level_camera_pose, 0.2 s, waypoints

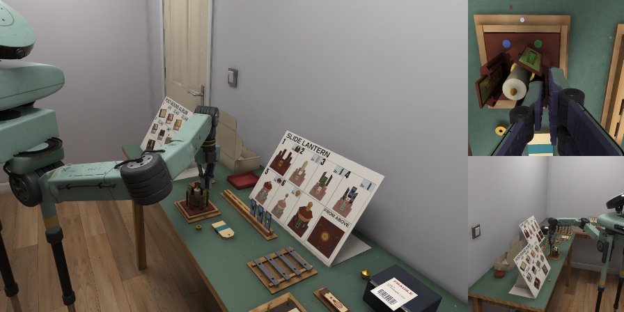R -69 519 952, 1 100 0, 86 -1 51, 5. Base. Camera 1438, 2 39 92, 100 -6 0
R483630488501600500586499551005 B500500500

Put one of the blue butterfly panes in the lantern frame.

R483630488501600500586499551016
